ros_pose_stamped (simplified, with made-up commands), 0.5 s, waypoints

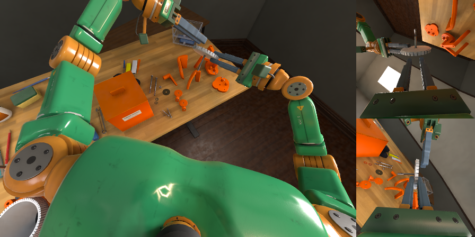R 468 -14 217, 47 86 -20, 71 -23 67, 9. L 492 48 251, 18 -82 -54, 66 51 -55, 21. Camera 112 15 501, 38 10 -92, 26 -97 0
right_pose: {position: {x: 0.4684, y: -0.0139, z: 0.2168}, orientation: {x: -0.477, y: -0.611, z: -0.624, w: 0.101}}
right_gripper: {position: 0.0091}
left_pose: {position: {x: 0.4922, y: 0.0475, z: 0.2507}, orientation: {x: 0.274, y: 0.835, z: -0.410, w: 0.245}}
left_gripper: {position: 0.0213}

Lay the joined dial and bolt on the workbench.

right_pose: {position: {x: 0.4605, y: -0.0449, z: 0.1299}, orientation: {x: -0.486, y: -0.702, z: -0.512, w: 0.094}}
right_gripper: {position: 0.0000}
left_pose: {position: {x: 0.4531, y: 0.1070, z: 0.3148}, orientation: {x: 0.274, y: 0.835, z: -0.410, w: 0.245}}
